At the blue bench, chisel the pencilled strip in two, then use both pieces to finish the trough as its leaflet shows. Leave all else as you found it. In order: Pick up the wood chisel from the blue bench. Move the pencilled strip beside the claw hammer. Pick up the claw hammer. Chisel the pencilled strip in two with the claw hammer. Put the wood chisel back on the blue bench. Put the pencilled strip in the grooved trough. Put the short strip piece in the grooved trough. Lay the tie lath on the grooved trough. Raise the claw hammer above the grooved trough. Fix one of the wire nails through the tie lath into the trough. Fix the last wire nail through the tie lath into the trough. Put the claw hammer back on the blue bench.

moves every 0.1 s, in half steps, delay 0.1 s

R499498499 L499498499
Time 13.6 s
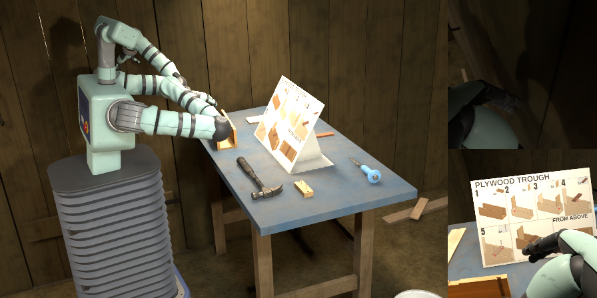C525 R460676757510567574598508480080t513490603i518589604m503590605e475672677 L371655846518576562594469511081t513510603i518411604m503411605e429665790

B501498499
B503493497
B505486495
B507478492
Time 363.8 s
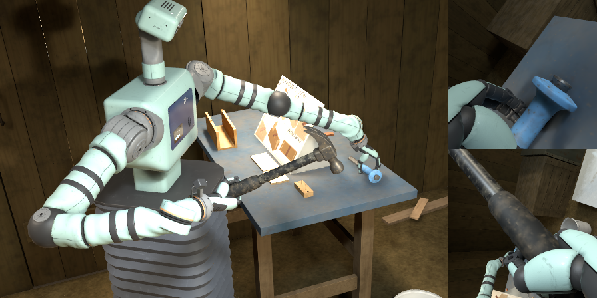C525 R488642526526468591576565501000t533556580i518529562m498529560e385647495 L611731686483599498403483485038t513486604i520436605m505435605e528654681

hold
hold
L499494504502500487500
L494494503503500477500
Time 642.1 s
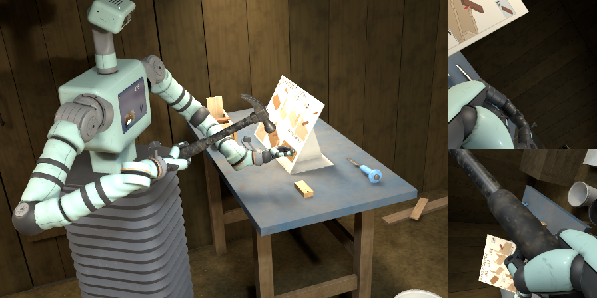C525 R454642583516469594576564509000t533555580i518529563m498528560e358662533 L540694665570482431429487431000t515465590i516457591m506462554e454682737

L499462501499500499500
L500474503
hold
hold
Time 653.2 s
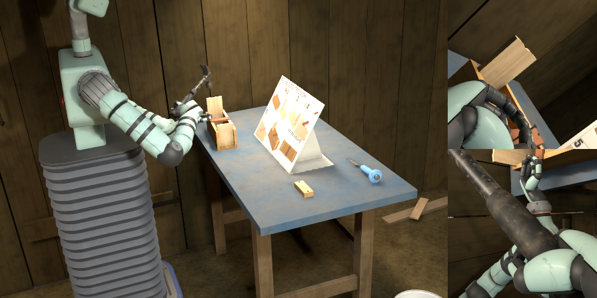C525 R425673753425475562522579558000t533555580i518529562m498529560e435676640 L465709800598491480479488403000t515466590i516455592m506462555e357686813

Lt500506500i499494500m500500501
Lt500510500i499490500m500499503
Li499492500m499501507
Lm499501507
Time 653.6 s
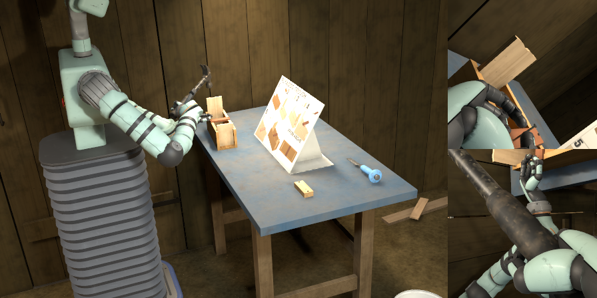C525 R425673753425475562522579558000t533555580i518529562m498529560e435676640 L465709800598491480479488403004t515472590i515448592m506463556e356686813

Lm500501506
Lm500499505
hold
hold
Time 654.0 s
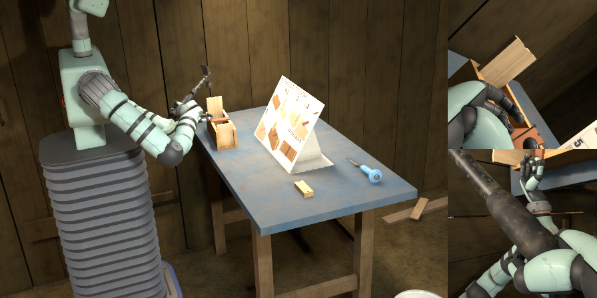C525 R425673753425475562522579558000t533555580i518529562m498529560e435676640 L465709800598491480479488403011t515478590i515444592m505464563e357686813

hold
Lm500500501
hold
Lm501500500
hold
Lm500500499
hold
Lm500500499
Lm500500499
Lm500500498
L492492497
L484488498
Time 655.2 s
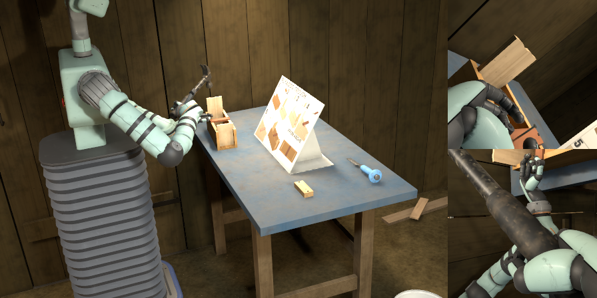C525 R425673753425475562522579558000t533555580i518529562m498529560e435676640 L465709800598491480479488403012t515478590i515443592m505464563e357686813

L480486500
L475486497
L465486492
R497498497 L455486488e469494511
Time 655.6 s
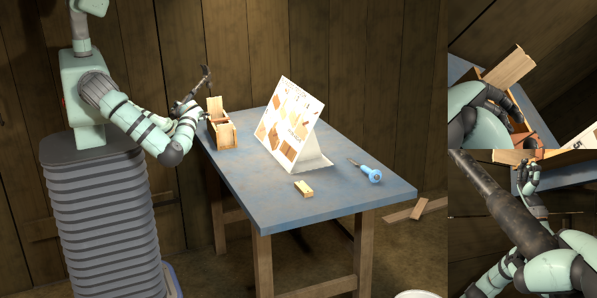C525 R425673753425475562522579558000t533555580i518529562m498529560e435676640 L461707800598491480479488403012t515478590i515443592m505464562e353685815

R496514499500500497500 L452486488
R496530499493500501500 L453486489
R494538497491500503500 L470490492
R494536497491500503500
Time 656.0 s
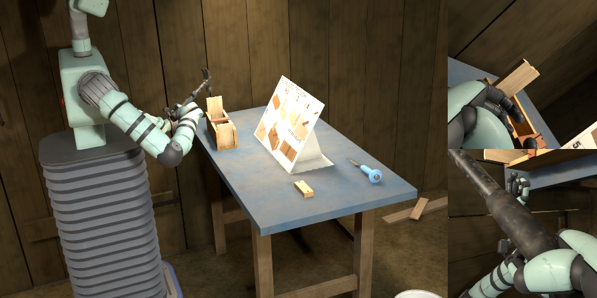C525 R424678753426476563520582554000t533555580i518529562m498529560e434676640 L451705798598491480479488403012t515478590i515443592m505464562e345684817

R497520497
R499504499503500494500
hold
hold
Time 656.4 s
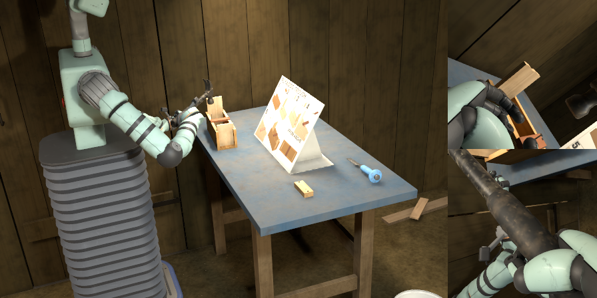C525 R424684753427477565516586548000t533555580i518529562m498529560e434676640 L450705798598491480479488403012t515478590i515443592m505464562e344684817

R497398500534498478500 Lt499503500i499497499
R499304501561498463500e515486504 Lt499508501i499492500
R499272501574500456500e521484524 L497496500t498513501i498487500
R496312499564498466500e518488533 Lt499512502i499488502
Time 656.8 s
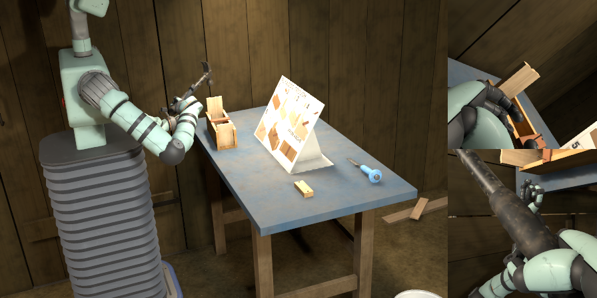C525 R425663753424474560525573563000t533555580i518529563m498528560e437674641 L450704798598491480479488403016t514481590i514440591m505464562e344684817

R497510497504500499500e492510500
R497720497440502533500e465532473
R499818496407502551500e466536494
R499788493412500547500e483524528
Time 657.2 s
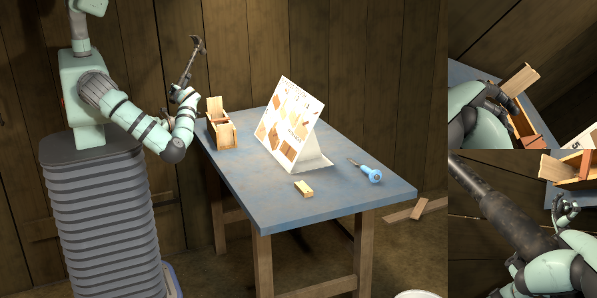C525 R424664753424474559526571565000t532555580i517529562m498529559e436675641 L450705798598491480479488403033t513492592i513429593m505464562e344684817

R496556496482500504500e500502506
R494318497554500464500e513480476
R494230500580500450500e523472489
R496240499583500450500e525478517
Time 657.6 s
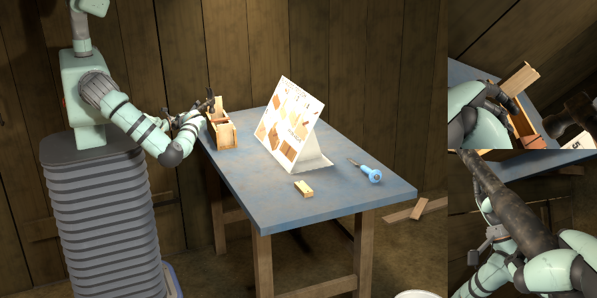C525 R425680753426477564517585550000t534555580i518530563m499528561e435676641 L450705798598491480479488403034t513493592i513429593m505464562e344684817

R496306496566498464500e518490530
R499392499540498481500e508498526
R500572500486500511500e480518488
R499742499432502539500e464532468
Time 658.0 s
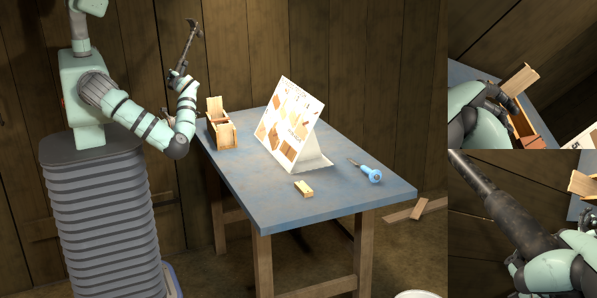C525 R424639753419472552534550580000t532555580i518529562m498529560e440671645 L450704798598490480479488403034t513493592i513429593m505464562e344684817

R497818494404502551500e468532492
R496782493413500543500e484522527
R494554494483500503500e500502506
R496318499554500464500e513482476
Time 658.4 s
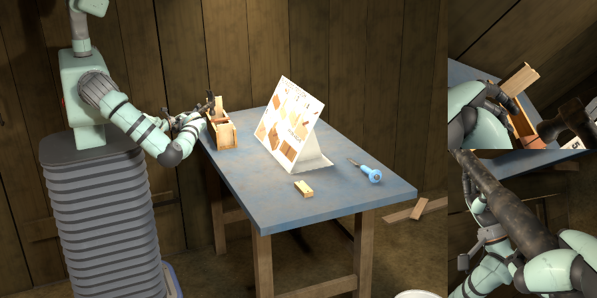C525 R425697753428480566508593536000t532556580i518529562m498529559e434678644 L450704798598491480479488403034t513493592i513429593m505464562e344684817

R497230500581500452500e524472490
R497238500584500452500e525476517
R494302497567498463500e519488531
R497390497538498479500e508498526
